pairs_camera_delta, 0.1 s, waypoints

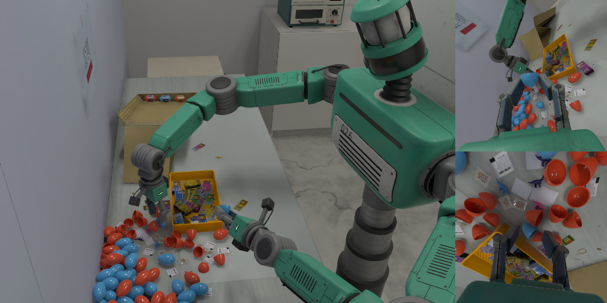R -217 197 1407, 4 81 58, -70 -39 60, 43. L -9 161 1179, -53 -29 80, 74 30 60, 28. Base. Camera 995, 2 -83 -55

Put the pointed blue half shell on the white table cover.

R: position x=+0 y=+11 z=+7 rotation rx=+0.0 ry=-0.2 rz=-0.2 grip=-1 | L: position x=+0 y=-1 z=+0 rotation rx=+0.0 ry=-0.1 rz=+0.1 grip=-4 | base forward=+0 left=+0 turn_left=+0.0
